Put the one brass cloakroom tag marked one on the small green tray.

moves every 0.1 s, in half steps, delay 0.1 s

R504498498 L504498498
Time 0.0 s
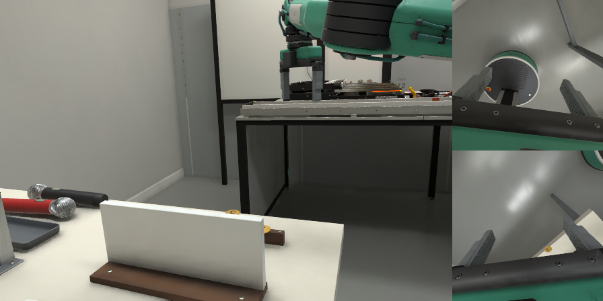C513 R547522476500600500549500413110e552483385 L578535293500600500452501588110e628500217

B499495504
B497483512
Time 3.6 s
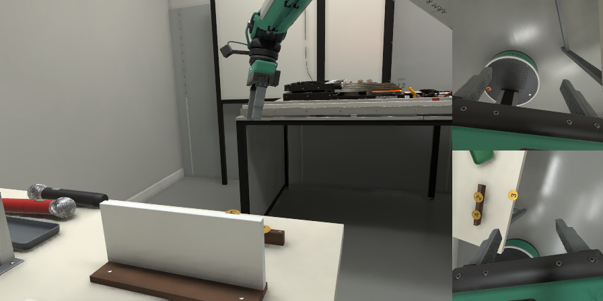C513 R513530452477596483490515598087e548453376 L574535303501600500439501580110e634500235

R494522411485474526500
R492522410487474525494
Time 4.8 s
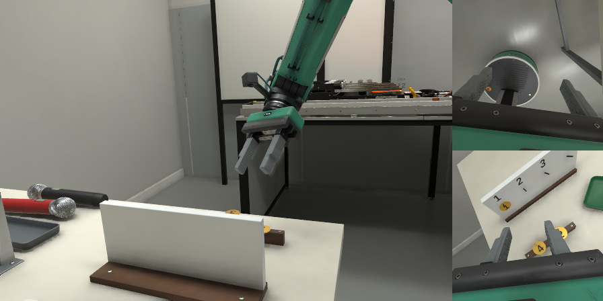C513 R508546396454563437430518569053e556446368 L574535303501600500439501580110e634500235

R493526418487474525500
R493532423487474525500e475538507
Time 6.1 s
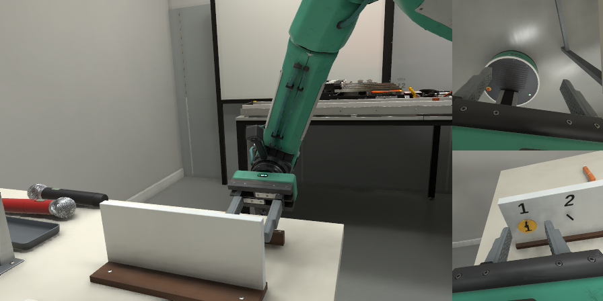C513 R503562368465534413407500538053e545466368 L574535303501600500439501580110e634500235

R504494500
hold
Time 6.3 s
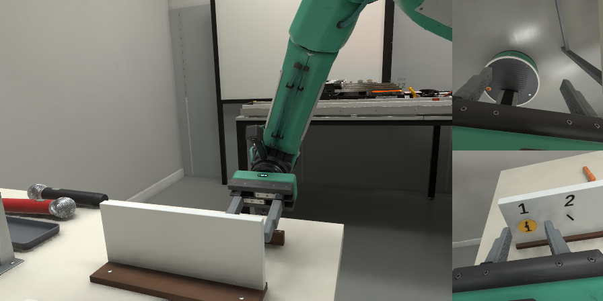C513 R503561368465534413407500538053e545466368 L574535303501600500439501580110e634500235

hold
hold
R499508494500500500490
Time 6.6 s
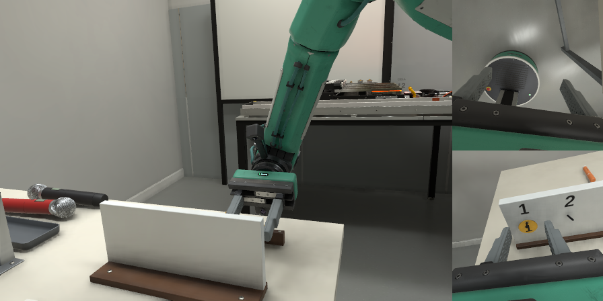C513 R503561368465534413407500538053e545465368 L574535303501600500439501580110e634500235

R499516487
R499520487e496526486
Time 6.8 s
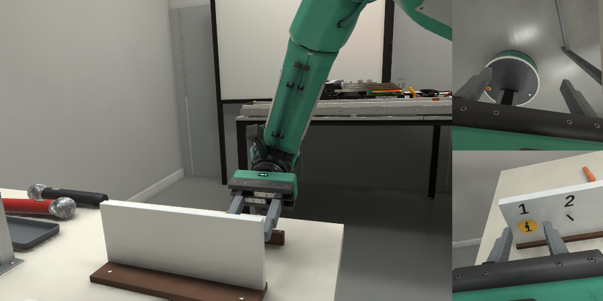C513 R503562368465534413407500538043e545466368 L574535303501600500439501580110e634500235

R500516489e498528481
R498514490e500530476
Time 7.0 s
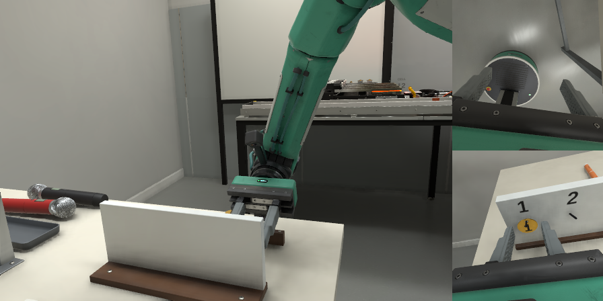C513 R502564367465534413407500538043e544468367 L574535303501600500439501580110e634500235

R497510488e500530476
R500508489
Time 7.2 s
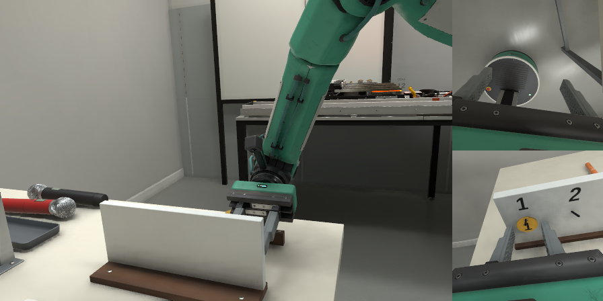C513 R502566365465534413407500538043e545471365 L574535303501600500439501580110e634500235

R499502492500500500500
hold
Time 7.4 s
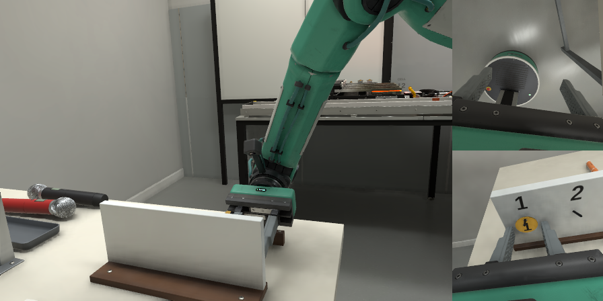C513 R502567364465534413407500537043e545473363 L574535303501600500439501580110e634500235

hold
hold
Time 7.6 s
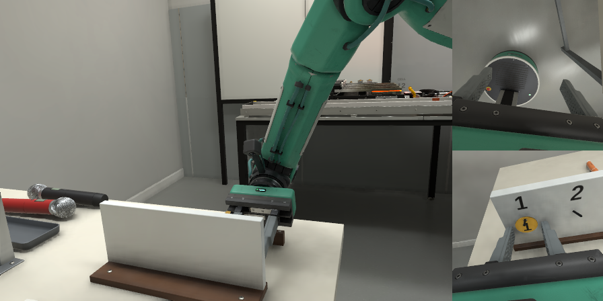C513 R502567364465534413407500537043e545473363 L574535303501600500440501580110e634500235

R500500496500500500495
hold
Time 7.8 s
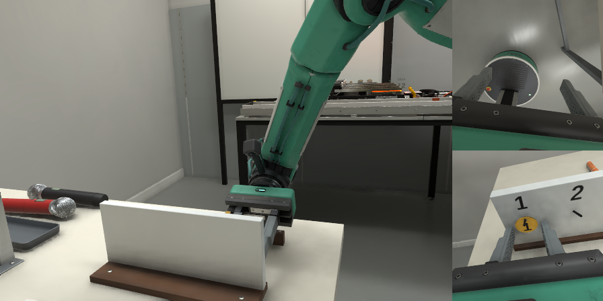C513 R502567364465534413407500537042e545473363 L574535303501600500439501580110e634500235

R500500496500500500495
hold
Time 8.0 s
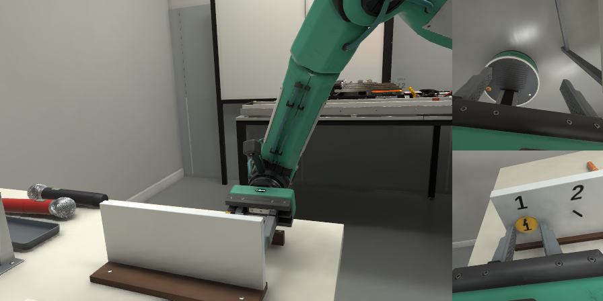C513 R502567364465534412407501537036e544473363 L574535303501600500439501580110e634500235

R500500496502500499495
hold
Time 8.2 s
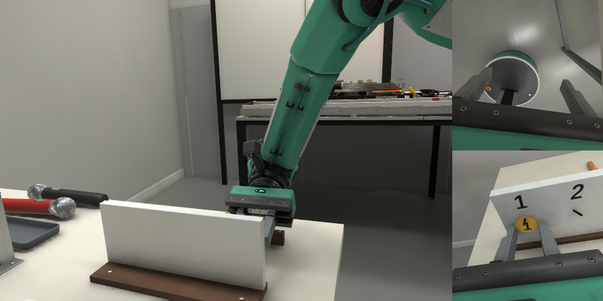C513 R502567364466534412407501537035e544473363 L574535303501600500439501580110e634500235

R501496497501500502495
R503494503
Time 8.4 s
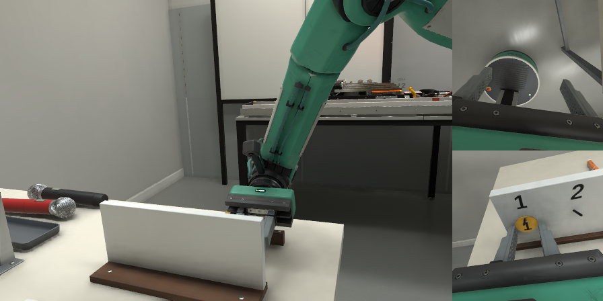C513 R502567364466534413407501537035e545473363 L574535303501600500439501580110e634500235

R506492508
R509490516
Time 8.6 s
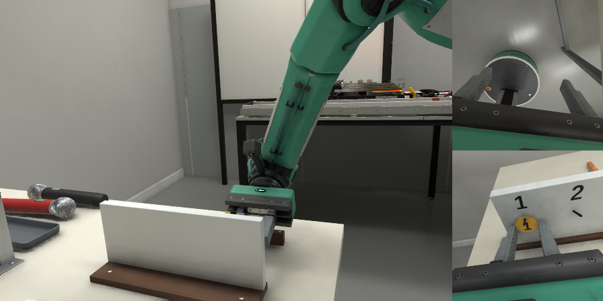C513 R502567365465534413407500537034e545473363 L574535303501600500439501580110e634500235

R512488519
R511486519
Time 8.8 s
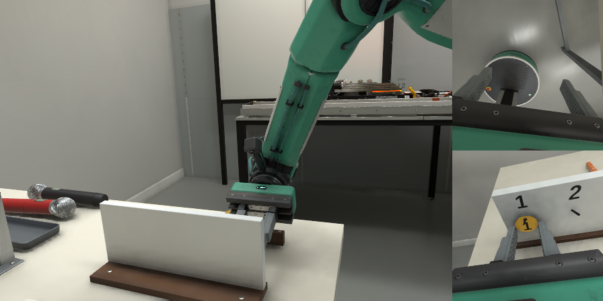C513 R502566366465534413407500537034e544473363 L574535303501600500439501580110e634500235

R511486519
R511488519500500500500
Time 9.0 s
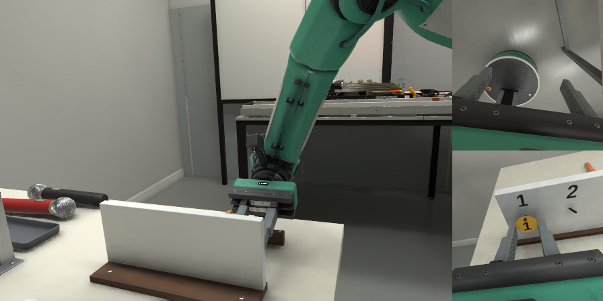C513 R503565369465534413407500537034e544472364 L574535303501600500439501580110e634500235

R507486512
R503482501
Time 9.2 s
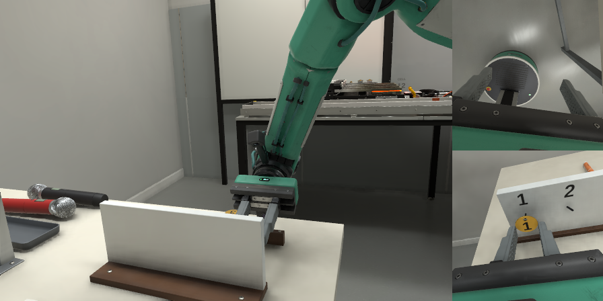C513 R504564371465534413407500537034e544472365 L574535303501600500439501580110e634500235

R501482493
R500490489
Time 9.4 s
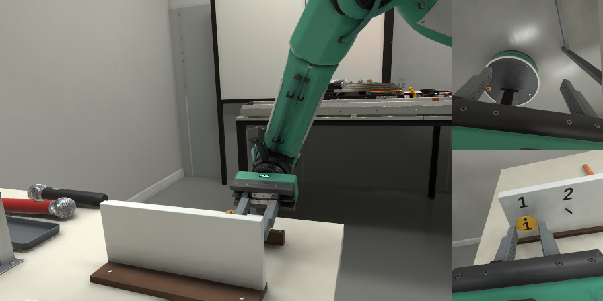C513 R504562370465534413407500537034e544471365 L574535303501600500439501580110e634500235

R497496488
R497498488
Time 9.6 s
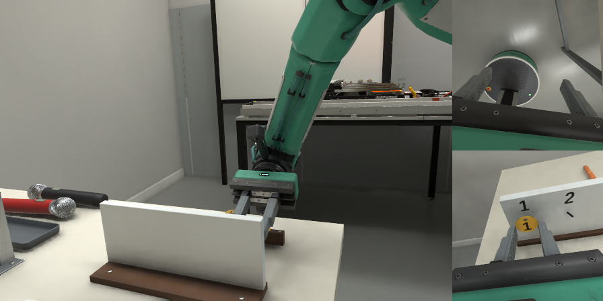C513 R504562370465534413407500537035e545470364 L574535303501600500439501580110e634500235

R499498494
R506496508
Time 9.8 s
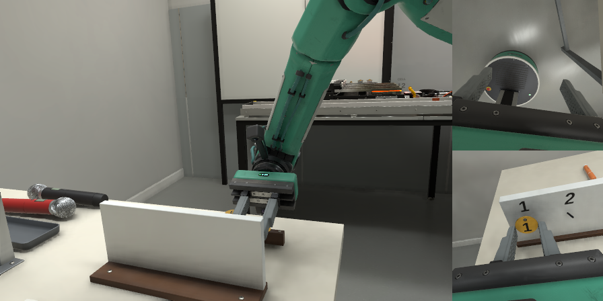C513 R504562369465534413407500537035e545470364 L574535303501600500440501580110e634500235

R511488526503500501500
R518476542507496501500
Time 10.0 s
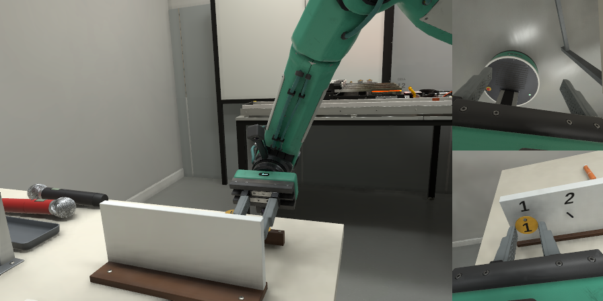C513 R504561370465534413407500537034e545470364 L574535303501600500439501580110e634500235

R512468549516490502500
R495472550525484502500
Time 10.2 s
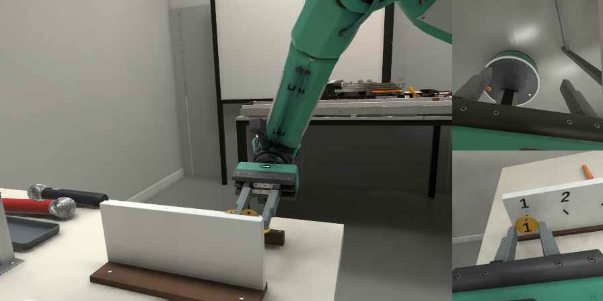C513 R506559375467537413406498535034e545469365 L574535303501600500439501580110e634500235

R477480547530482504500
R465488541532482504500
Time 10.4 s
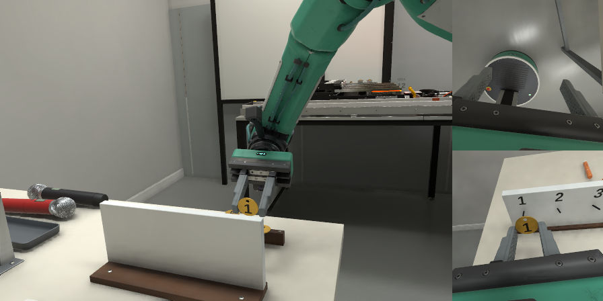C513 R504556380472546416404494529034e546468364 L574535303501600500439501580110e634500235

R460492539532482504500
R460492539535480505500
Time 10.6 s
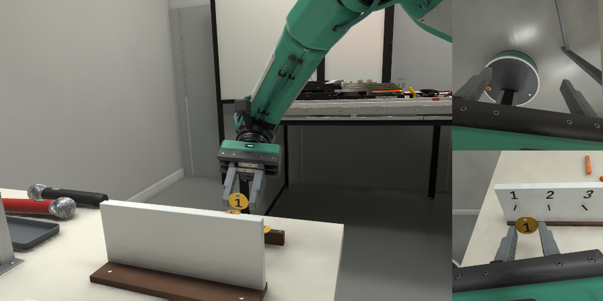C513 R500555385477555420403490521034e546469363 L574535303501600500439501580110e634500235

R461492541533480505500e498516494
R460492539533482505500
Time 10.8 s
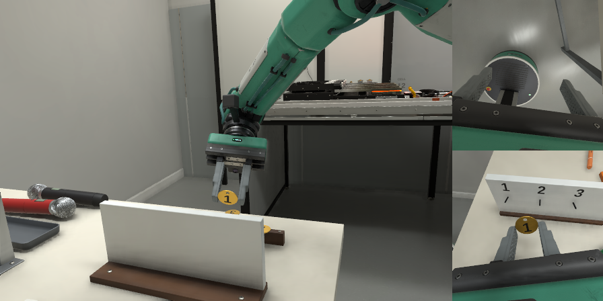C513 R495555389482564426402486512034e546471362 L574535303501600500439501580110e634500235

R458492540533482505500
R455492537535482505500
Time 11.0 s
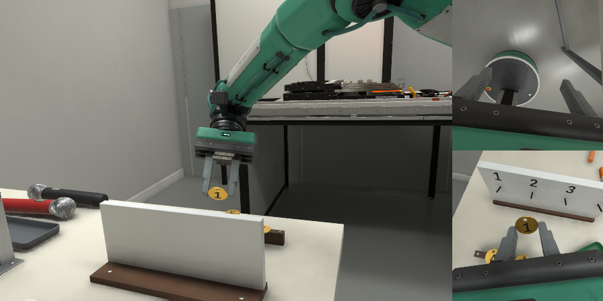C513 R491554393485572432401484504034e546472362 L574535303501600500439501580110e634500235

R454494535535482505500
R455496532533482505500
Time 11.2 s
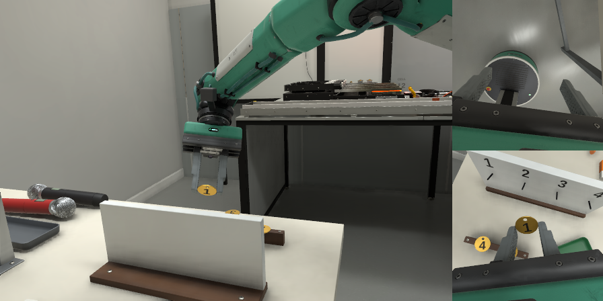C513 R486554397489580441402482495034e545475361 L574535303501600500439501580110e634500235

R453496531532482504500
R450496530532482504500
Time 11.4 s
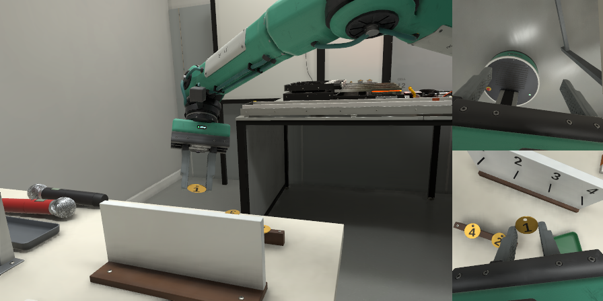C513 R481554400491586450403482486034e544478361 L574535303501600500439501580110e634500235

R449498528533482505500
R448498527533480505500
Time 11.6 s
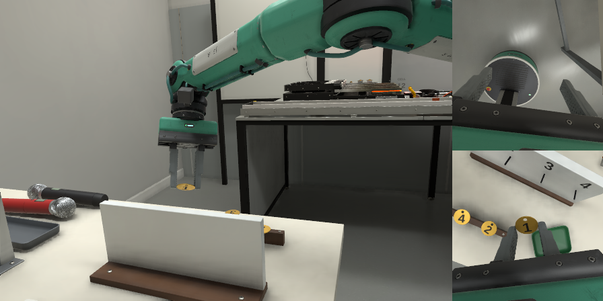C513 R475554403493591460404483478034e543481361 L574535303501600500439501580110e634500235

R448496527533480505500
R448496527533482505500
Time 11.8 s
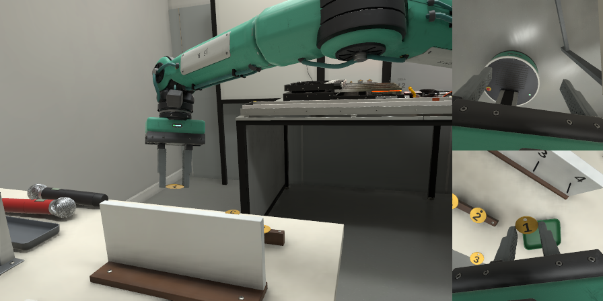C513 R469554406495595470406485468034e542484362 L574535303501600500439501580110e634500235

R452502525533482505500
R456508523533480505500
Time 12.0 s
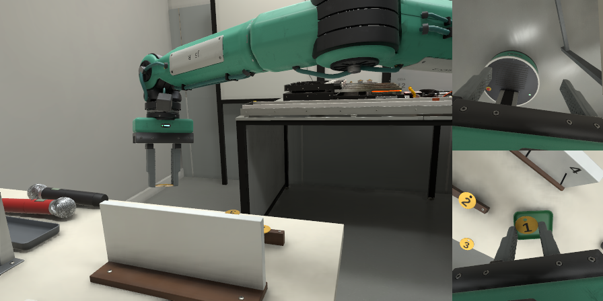C513 R464554409494598481409487461034e541488363 L574535303501600500439501580110e634500235

R467520521533480505500
R481534517533482505500
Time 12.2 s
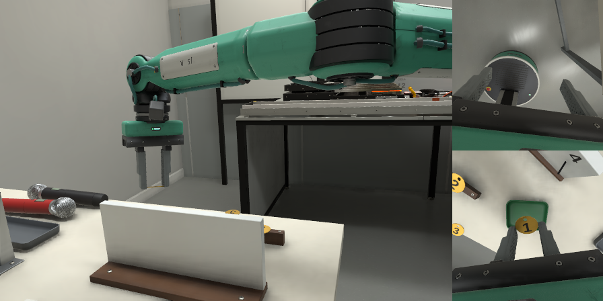C513 R459555411494600493412491453034e540491364 L574535303501600500439501580110e634500235

R492540512531484506500
R498536510526486504500
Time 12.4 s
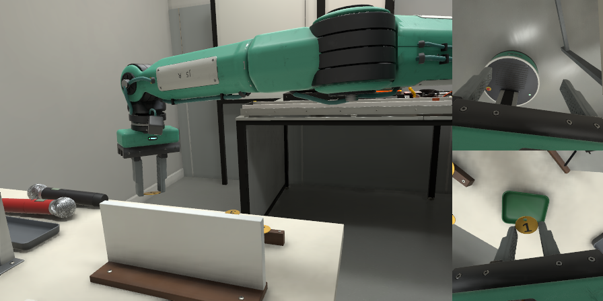C513 R457560413492600504416495446034e541496363 L574535303501600500439501580110e634500235

R501524508519490503500
R502512504
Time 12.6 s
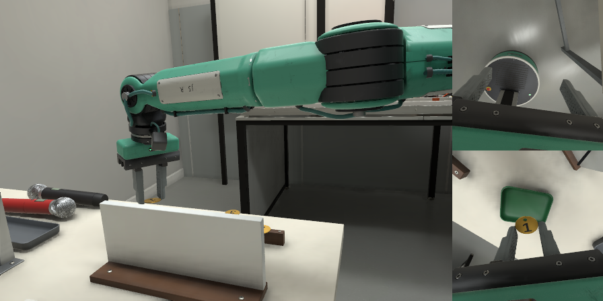C513 R457564414491599512418499442034e542501360 L574535303501600500439501580110e634500235

hold
hold
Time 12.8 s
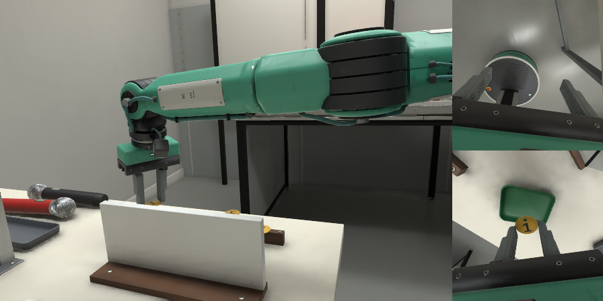C513 R457565414490598514419500441034e542503359 L574535303501600500439501580110e634500235

hold
hold
R504518498
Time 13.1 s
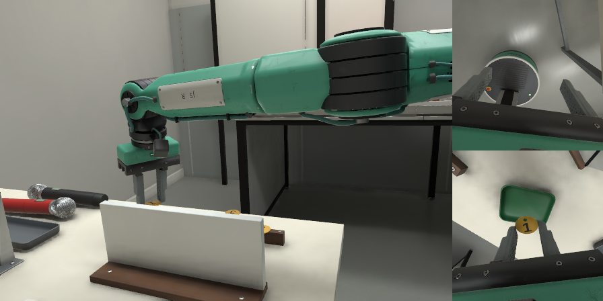C513 R457565414490599514419500441034e542503359 L574535303501600500439501580110e634500235

R503538497
R502550495
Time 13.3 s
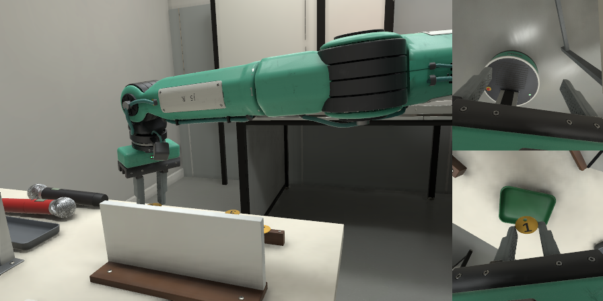C513 R457568414490599514419500442034e542504359 L574535303501600500439501580110e634500235

R502546495
R503540497
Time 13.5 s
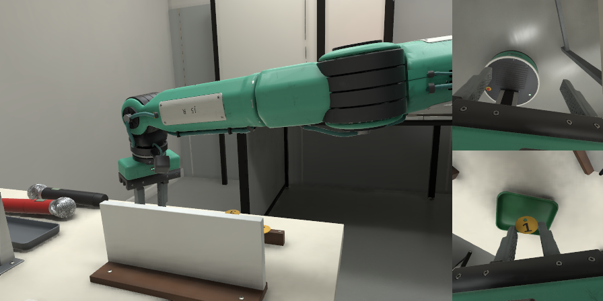C513 R457573413490599514419500441034e542507359 L574535303501600500439501580110e634500235

R504530498
R504520500
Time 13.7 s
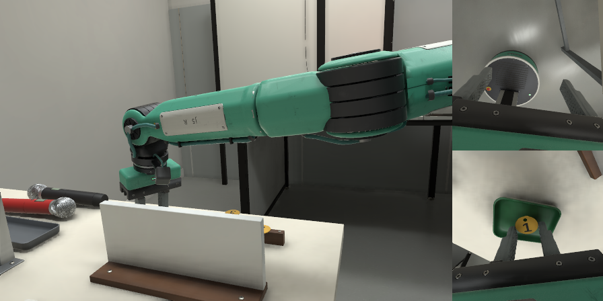C513 R457577413490599514419500441034e543509360 L574535303501600500439501580110e634500235

R503512501
R502504499
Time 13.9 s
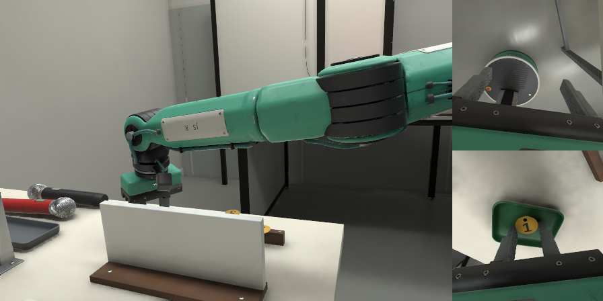C513 R457580413490599514419500442034e543511360 L574535303501600500439501580110e634500235

hold
hold
R502498499500498500490
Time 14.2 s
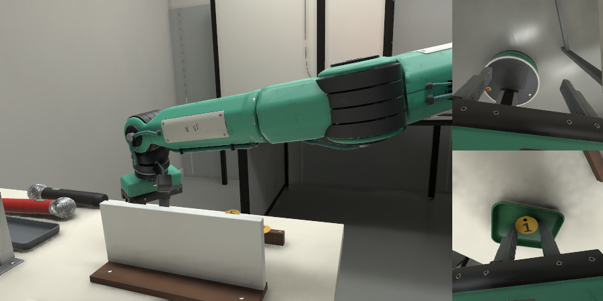C513 R457580413490599514419500442034e543511360 L574535303501600500439501580110e634500235

R502496499500498500510
R502496499500500500509
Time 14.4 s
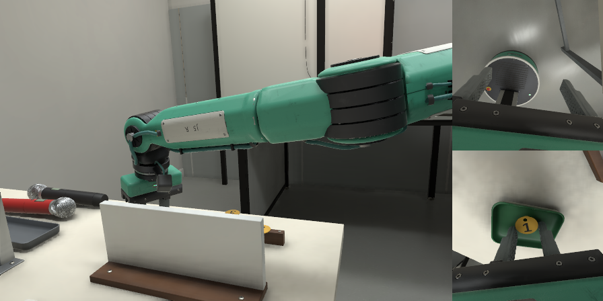C513 R457580413490599514419500441034e543511360 L574535303501600500439501580110e634500235

R503494501
R504484500
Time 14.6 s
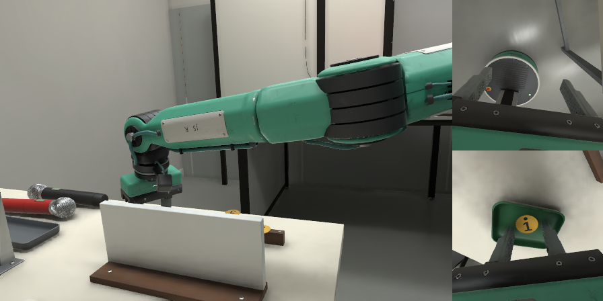C513 R457580413490599514419500441043e543511360 L574535303501600500439501580110e634500235

R504470500500500500540
R504450500500500500540
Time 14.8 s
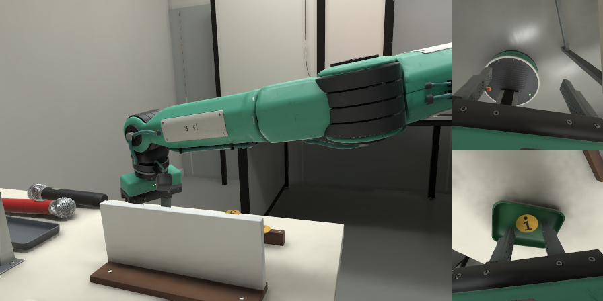C513 R457579413490599514419500441043e543510360 L574535303501600500439501580110e634500235

R504436505500500500540
R507420510500500500540
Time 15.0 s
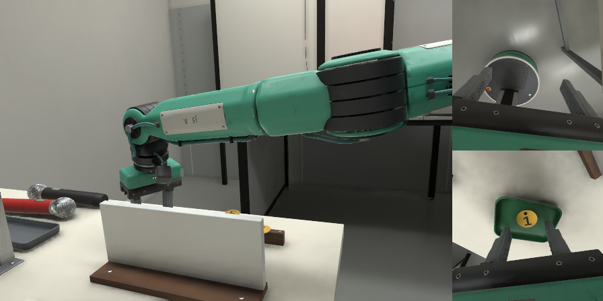C513 R457575413490599514419500441064e543508359 L574535303501600500439501580110e634500235

R509410516500500500527
R511420515
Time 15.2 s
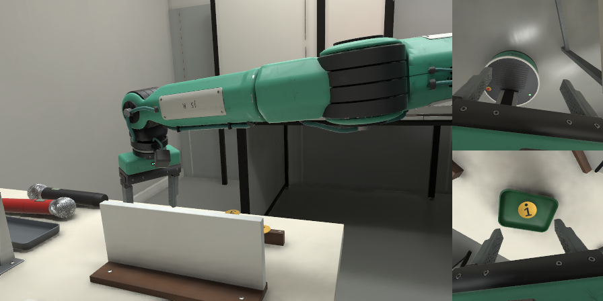C513 R457567414490599514419500441084e542504359 L574535303501600500439501580110e634500235

R508444509
R504470505
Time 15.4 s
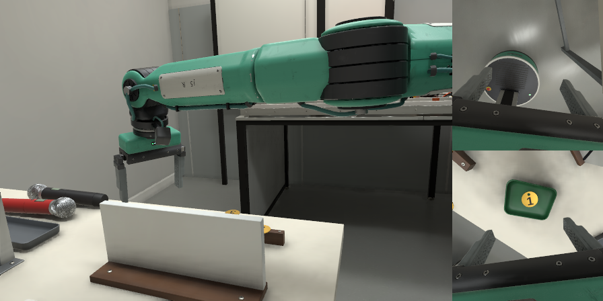C513 R458558416490599514419500441110e542499359 L574535303501600500439501580110e634500235

R503488503
hold
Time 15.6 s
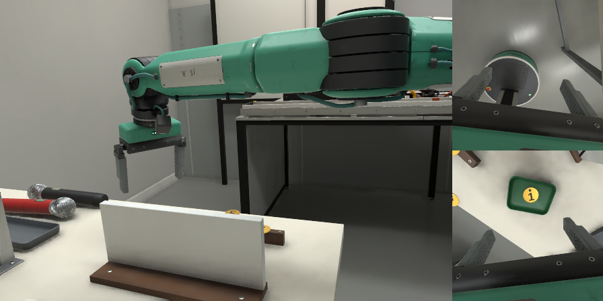C513 R458555416490599514419500441110e542497359 L574535303501600500439501580110e634500235

hold
R504496498
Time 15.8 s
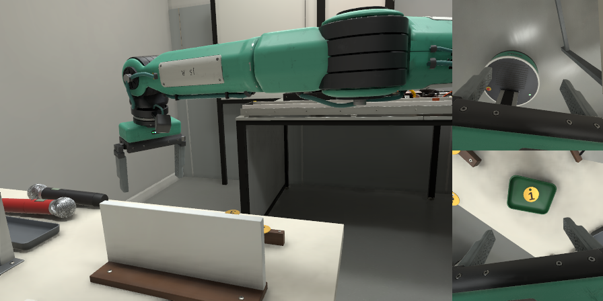C513 R458555417490599514419500441110e542497359 L574535303501600500439501580110e634500235

hold
R504496498
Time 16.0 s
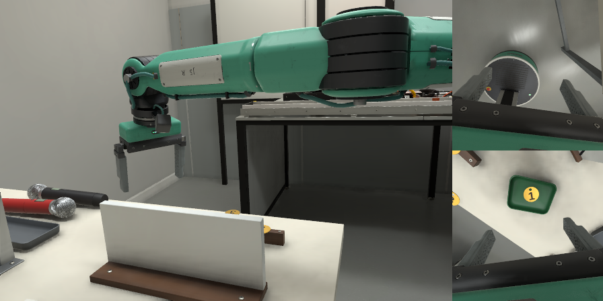C513 R458555417490599514419500441110e542497359 L574535303501600500439501580110e634500235

R504496498
hold
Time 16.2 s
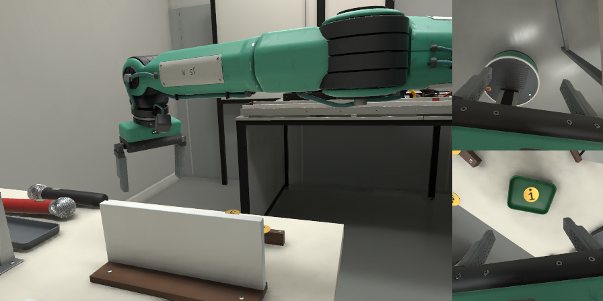C513 R458555417490599514419500441110e542497359 L574535303501600500439501580110e634500235

hold
hold
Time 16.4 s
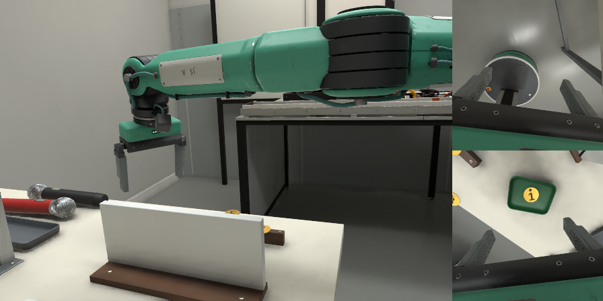C513 R458555416490599514419500441110e542497359 L574535303501600500439501580110e634500235

done
